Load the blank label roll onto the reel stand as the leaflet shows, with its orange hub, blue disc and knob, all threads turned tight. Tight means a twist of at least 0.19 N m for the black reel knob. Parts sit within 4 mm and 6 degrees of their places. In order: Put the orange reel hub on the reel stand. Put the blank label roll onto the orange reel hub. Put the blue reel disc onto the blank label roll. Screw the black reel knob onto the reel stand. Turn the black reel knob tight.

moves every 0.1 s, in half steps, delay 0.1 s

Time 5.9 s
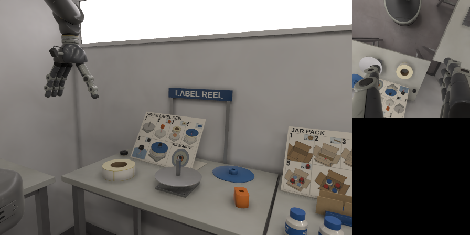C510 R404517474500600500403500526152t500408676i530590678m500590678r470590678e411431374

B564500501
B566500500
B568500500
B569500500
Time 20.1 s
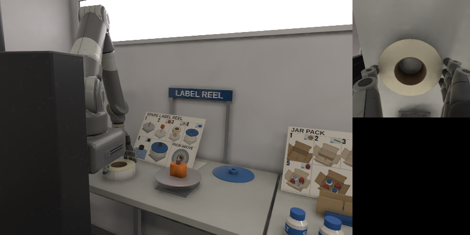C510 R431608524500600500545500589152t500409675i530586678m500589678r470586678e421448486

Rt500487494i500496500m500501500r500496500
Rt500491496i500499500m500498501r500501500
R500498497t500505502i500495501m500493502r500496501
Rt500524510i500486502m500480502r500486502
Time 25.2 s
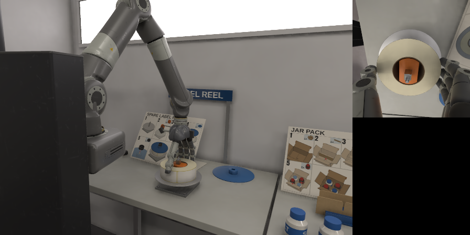C510 R505594496499600497545503589152t500399672i530581678m500585678r470581678e461441471

R540458512504482499500t500523506i500486501m500486501r500486501
R578478525504466499500t500524507i500484502m500484502r500485502
R603502533503460500500t500517502i500494500m500489500r500494500
R613518540500458500500t500510501i500495500m500495500r500496500
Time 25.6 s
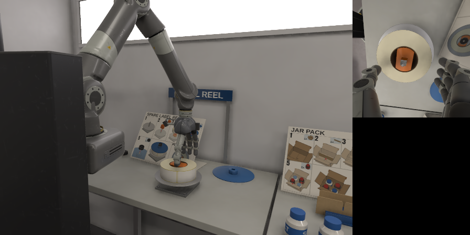C510 R514586499500600499531501595139t500414675i530575678m500577678r470575678e463439467

R610524546500458500500t500507500i500497500m500497500
R607526552501460499500t500499500m500498500
R604530557501460499500t500506502i500494501m500493501r500493501
R600530561501460499500t500503500i500499500m500499500r500499500
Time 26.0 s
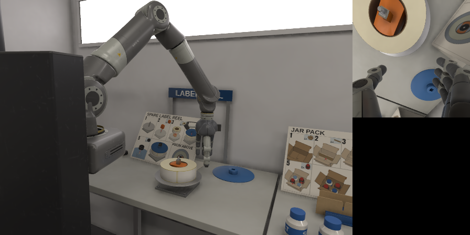C510 R538591509499600499499501600125t500423676i530571678m500571678r470572678e480452472

R596530566503460500500t500509501i500496501m500497501r500496501
R590530566504462499500t500501499i500502500m500503500r500503500
R583530561503464497500
R575530556503468497500t500498499i500503499
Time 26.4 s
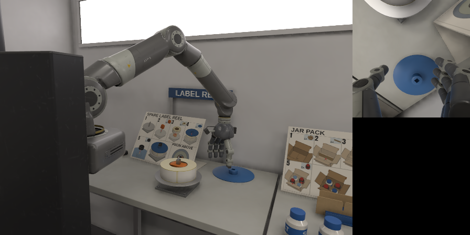C510 R560598523499600499469500595116t500429677i530568679m500568679r470568679e495471476

R562530546501472499500r500501499
R545530534501476499500
R528524523503482497500
R513512510
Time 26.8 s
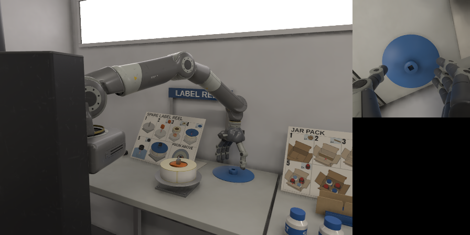C510 R574604533499600499449500586120t500427676i530571678m500571679r470571678e503493479

hold
hold
hold
hold
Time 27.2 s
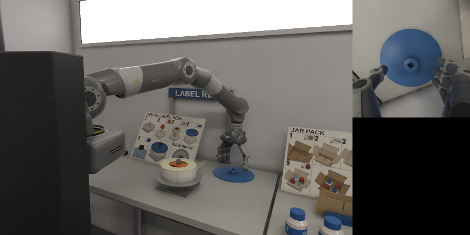C510 R576606534500600500446500584120t500427676i530571678m500571679r470571678e504495479

R497508500t500508499i500492500m500494499r500492500
R497516500t500513499i500488500m500490499r500487500
R499520499t500511500i500487500m500489500r500487500
R499516499t500507500i500487500m500488500r500487500
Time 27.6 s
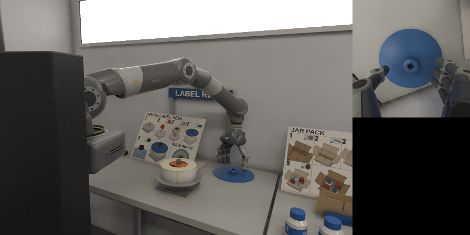C510 R575607534500600500446500584108t500433676i530564678m500565678r470564678e504496479

R499514499t500504500i500488500m500487500r500487500
R500512500t500505500i500488500m500488500r500488500
R500512500t500507500i500488500m500488500r500488500
R500510500t500509500i500488500m500488500r500489500
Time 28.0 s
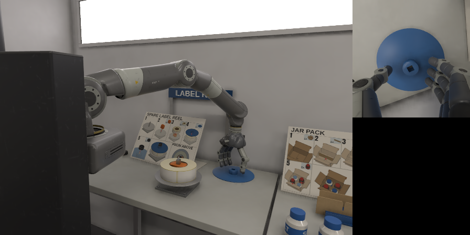C510 R575611534500600500446500584087t500440676i530549678m500550678r470548678e505498479

R500506500t500510500i500495500m500495500r500495500
R500506500t500512500i500495500m500495500r500496500
R500508500t500512500m500496500
R500508500t500501500i500498500m500498500
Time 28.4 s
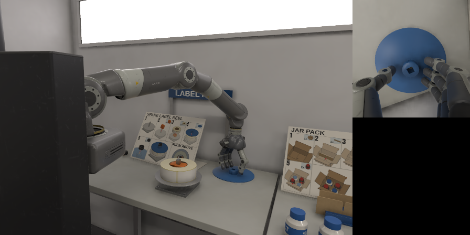C510 R575613534500600500446500584067t500451676i530540678m500541678r470539678e505500480

Rt500503500i500495500m500495500r500495500
Rt500507500i500493500m500493500r500493500
Rt500512500i500488500m500488500r500488500
Rt500512500i500490500m500489500r500490500
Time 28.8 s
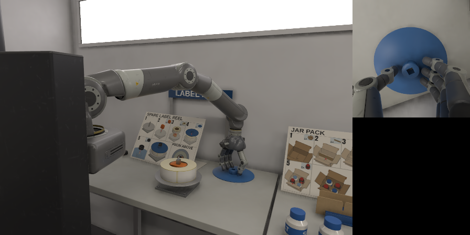C510 R575614534500600500446500584055t500457676i530534678m500535678r470535678e505500480

Rt500512500i500495500m500495500r500495500
Rt500502499i500501500m500499499r500501500
Rt500505498i500500499m500496498r500500499
Rt500507497i500497499m500492498r500497499
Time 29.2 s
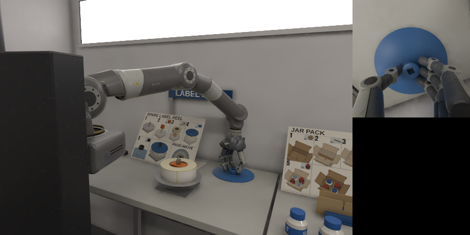C510 R575614534500600500446500584043t500465676i530527678m500531679r470527678e505500480

Rt500509497m500492498
R500494500t500510497i500496499m500491498r500496499
R499474499t500509498m500490498
R494448497i500498500r500498500
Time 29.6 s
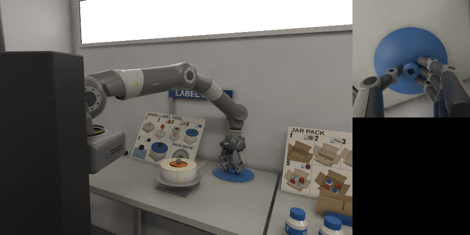C510 R575613534500600500446500584041t500467675i530523677m500531678r470523677e505500480

R483418491m500488497e476424498
R468400481i500499500r500499500
R446402471
R430418460
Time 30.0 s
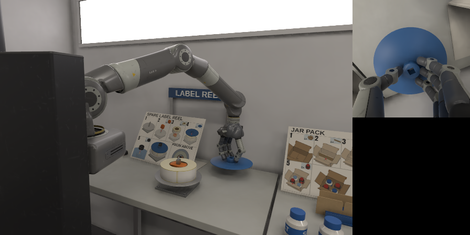C510 R570595531501600501446500584041t500467675i530522677m500532679r470522677e500484478

R417434453
R407448448
R400458444
R396462443
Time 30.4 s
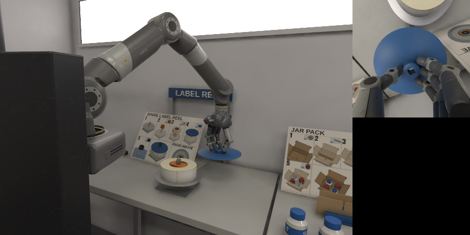C510 R551582521501600501446500584041t500467675i530522677m500532679r470522677e488458471

R397464441
R399466443
R399468443
R399470443
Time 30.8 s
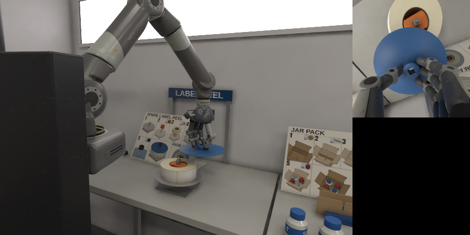C510 R528574508501600501446500584041t500467675i530522677m500532679r470522677e474441461

R400480444497498503500
R406492447
R432512463
R462528479
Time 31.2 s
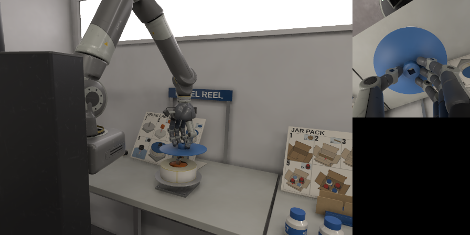C510 R507571496501600501445500583041t500467675i530522677m500532679r470522677e460430451

R484522493
hold
hold
hold
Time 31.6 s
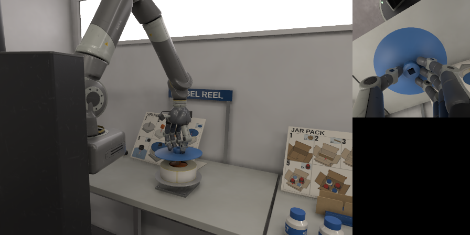C510 R504575495500600500445500583041t500467675i530522677m500532679r470522677e459430451

R503518497503500503500
R506534497506502506500
R504534496
R501524499503500503500
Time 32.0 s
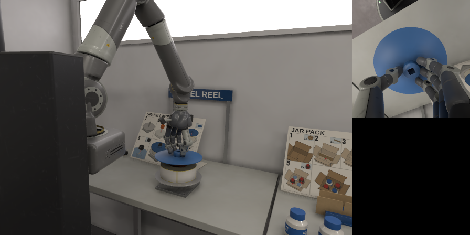C510 R505580494497600502446497584041t500467675i530522677m500532679r470522677e463431452

R497522500i500499500m500486497r500499500
R499522499
R500524500
R500522500
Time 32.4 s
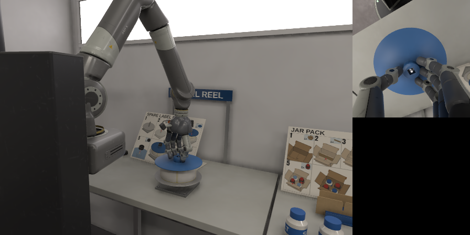C510 R505585494496600503445496584041t500467675i530521677m500531679r470521677e467434454

R500514500
hold
hold
Rt500506499m500490497
R500502500500498500500t500502500m500496499
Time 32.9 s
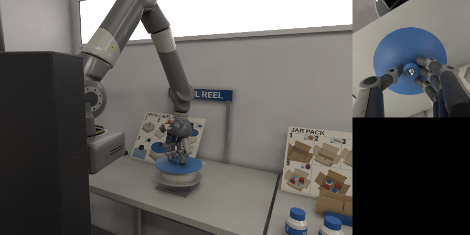C510 R505587494496600503445496584040t500467675i530521677m500531679r470521677e468435456

Rt500499500i500501500m500501500r500501500
R500498500
R500476500499500499500t500498500i500503500m500501500r500503500
R494452506t500497500i500504500m500503500r500504500
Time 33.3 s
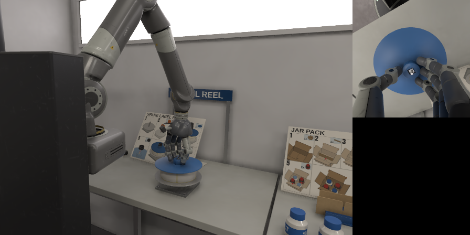C510 R505587494497600503445496583044t500466675i530521677m500533679r470522677e468435456

R469448534497500497500t500492500i500512501m500507500r500512501
R444460566496500496500t500489500i500518501m500510499r500518501
R429484587496500496500t500493500i500516501
R422504594t500496500m500504499r500510500
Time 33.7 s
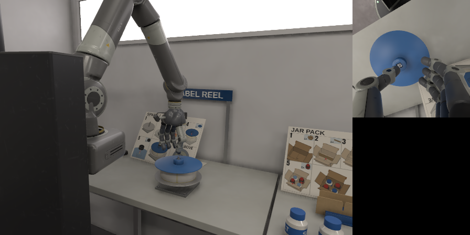C510 R497577504499600501445499583059t500458675i530535678m500540679r470535678e459431454

R422516594
R423520593500500500500e468524562
R423522593i500501500
R422520594
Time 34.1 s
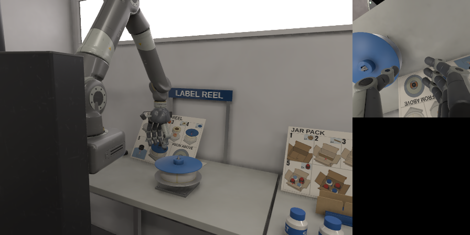C510 R479581525500600499445501584063t500456675i530542678m500543678r470542678e452435467

R423520593
R422520591
R422522591
R423522593
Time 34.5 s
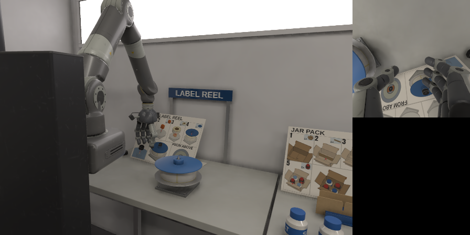C510 R462585546500600499445501583063t500456675i530542678m500543678r470542677e445443480

R423520593
R423520593
R423520593
R423522593
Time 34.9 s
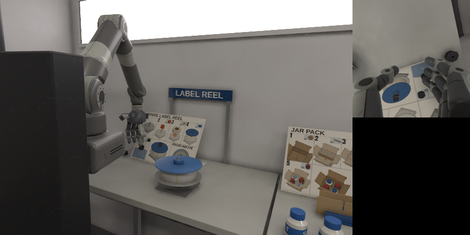C510 R445590567500600499445501583063t500456675i530542678m500543678r470542677e437454492

R424524591
R426528590
R430536586
R437544576
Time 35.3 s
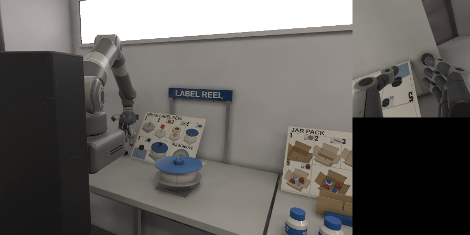C510 R428596587500600499445501583063t500456675i530542678m500543678r470542677e428471503

R459548552
R481544527
R496524510
R500506503
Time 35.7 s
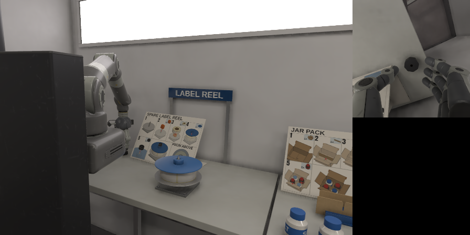C510 R420606597500600499445501583063t500456675i530542678m500543678r470542677e424489510

hold
hold
hold
hold
R501520499500502500500t500501500i500499500m500499500
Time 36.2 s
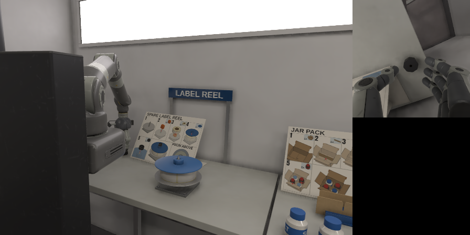C510 R420606597500600500445500583063t500456675i530542678m500543678r470542677e424490510

R503540497t500504500i500498500m500498500r500498500
R504544499t500500501i500500501m500499500r500500501
R503532500t500503500i500498500m500498500r500498500
R500516500t500503500i500497500m500497500r500497500
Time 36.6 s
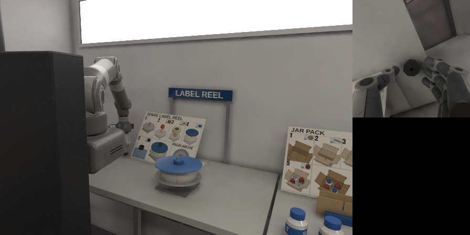C510 R420612597500600500446500584061t500458676i530541678m500542678r470541678e424494512

R499506499t500511500i500488500m500489500r500489500
Rt500512500i500488500m500488500r500488500
Rt500510500i500489500m500488500r500489500
Rt500503500i500499500m500499500r500499500
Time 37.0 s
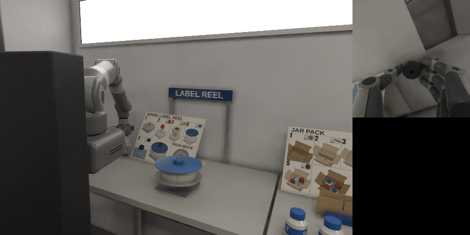C510 R420615597500600500446500584045t500465676i530532678m500533678r470533678e424496512

Rt500504499i500500499m500498499r500501500
Rt500507497i500500499m500496498r500501499
R501498499
R507482487500494500500t500507498i500497499m500492498r500497499
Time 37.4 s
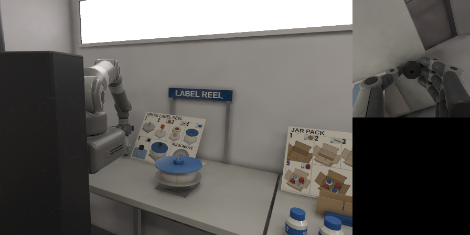C510 R420615597500600500446500584042t500468676i530529677m500534678r470530678e424495512

R517464472500488500500i500497500
R534454446500480500500r500498500
R549452424500472500500e526398463
R557454410500468500500
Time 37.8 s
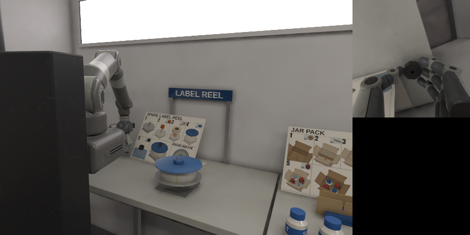C510 R424608591500600500438500578041t500470675i530526677m500535678r470528677e427483509

R557456404497468500500
R560458404497468500500
R561460406497468500500
R563462404497468500500
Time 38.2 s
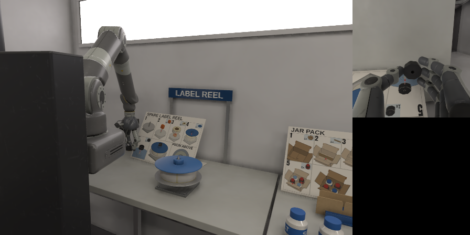C510 R437599570500600501421499561041t500470675i530526677m500535678r470527677e435462497

R564462406497468500500
R567462409497468500500
R571464410497468500500
R573468411497468500500
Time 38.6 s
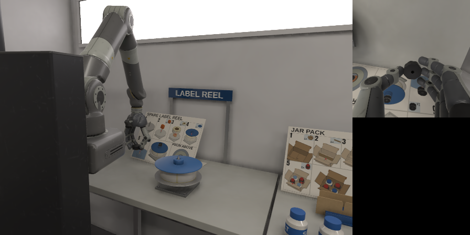C510 R451590549500600501408499539041t500470675i530526677m500535678r470527677e446447484

R576468411499468499500
R577470413499470499500
R580472416497470500500
R584476420497468500500
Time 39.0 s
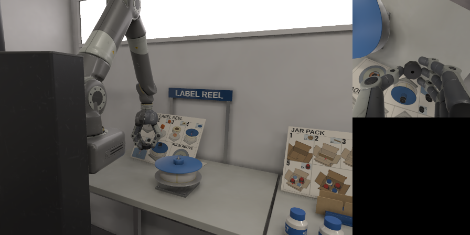C510 R467583529500600501401500515041t500470675i530526677m500535678r470527677e454437468

R587478423499468501500
R590478423499468501500
R588480424499468499500
R585484427499470499500
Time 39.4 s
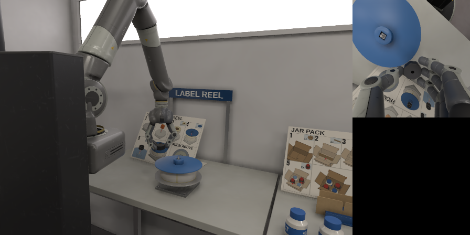C510 R486578511499600501400500490041t500470675i530526677m500535678r470527677e462432454

R580490433499470499500
R563498450499476499500
R540506466499482499500
R518506485
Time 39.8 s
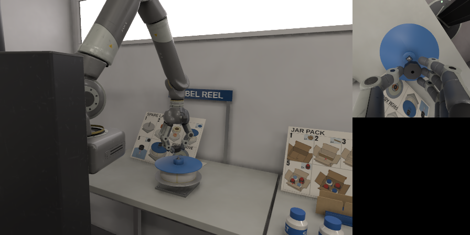C510 R503576497500600501405500469041t500470675i530526677m500535678r470527677e467430445

R504502496500498500500
hold
hold
R500512503497500503500e508508514
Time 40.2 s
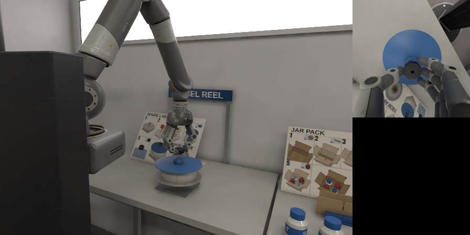C510 R505576495500600501407500464041t500470675i530526677m500535678r470527677e469430444

R501522504497500508500t500504500m500490498e522516520
R503522503
R501516499499504501500
R499508499500520500500t500506499r500499500
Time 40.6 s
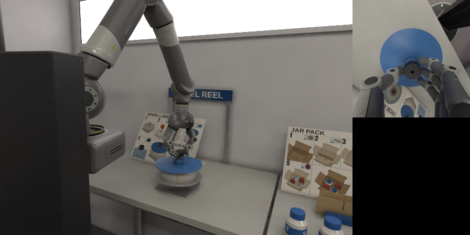C510 R506580495496600499407496465042t500469676i530526677m500534678r470527677e472433447

R500502500501540499500
R501502499500562500500
R500502497500582500500
R499502496500598500500
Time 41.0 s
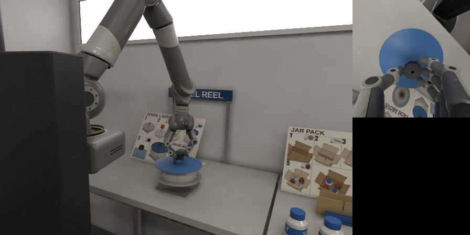C510 R505581495496600500400496493041t500470676i530526677m500534678r470527677e471433448

R499502496500608500500
R499502496500612500500
R497502494500612500500
R496502496501612501500
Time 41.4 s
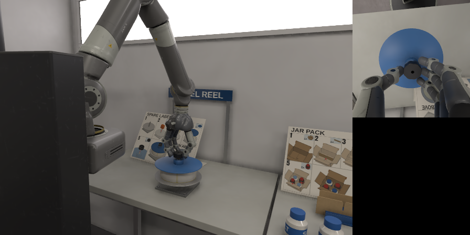C510 R505581494498600503426497567041t500470676i530526677m500534678r470527677e466432451

R494502497501610501500i500499500m500489498
R494502497500608500500
R496502499500608500500
R494502500500606500500
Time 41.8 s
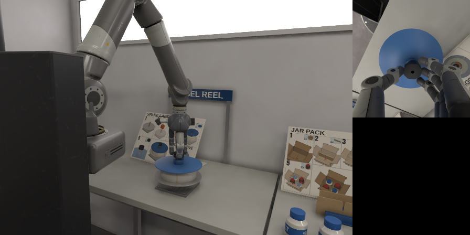C510 R505581494501600504502496600041t500470676i530525677m500535678r470527677e460431455

R494502500500606500500e462506532
R496502501500606500500
R494502503500608500500
R494502503500612500500
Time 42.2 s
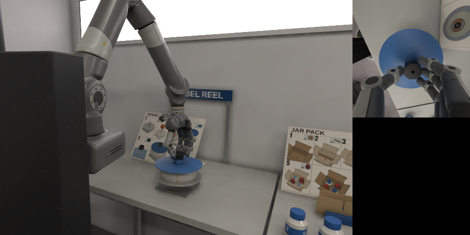C510 R504581494504600502575496566041t500470676i530525677m500535679r470527677e452432461

R496502504500612500500
R497502503500612500500
R499502504500610500500
R499502504500610500500
